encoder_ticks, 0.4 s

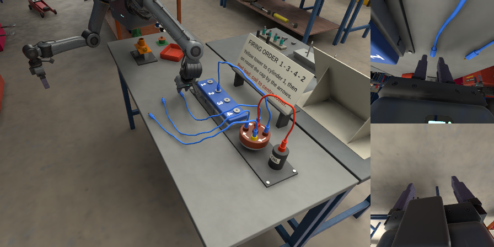R joints 26 -3 -6 73 2 -100 5, 576 -188 673, 0 0 -100, 0 -100 0, 94. L joints 138 46 99 107 44 52 11, 48 572 847, -13 -54 -83, 97 -24 0, 27. Torso joints 299. Base. Camera 608 1390 1553, -42 -59 -69, -82 58 0
2346,2018,1980,2882,2067,915,2103,94,3616,2570,3171,3266,2551,2637,2173,27,299,0,0,2048

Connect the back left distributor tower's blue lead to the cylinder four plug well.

2346,2018,1980,2881,2067,915,2103,94,3606,2617,3205,3238,2534,2629,2189,27,299,0,0,2048
